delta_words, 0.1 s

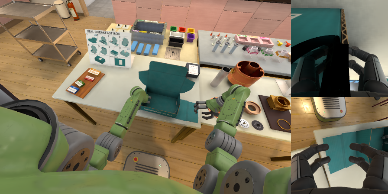R 358 697 308, -48 87 -6, -83 -44 34, 47, tips 18 -32 131, 18 31 131, -18 31 131, -18 -31 130. L -12 770 463, 13 90 41, -96 1 29, 5, tips 19 10 128, 18 -11 128, -18 -10 128, -18 11 129. Base. Camera 1558, 0 85 53, 100 0 0

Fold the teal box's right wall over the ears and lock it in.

R right 10 down 16 near 2 tipnear 3 cw 1 tipleft 4 open 1t500500501i500500500m500500500r500500501 L down 3 tipaway 1 close 5t499486490i500522485m500522483r500475480 B500500500
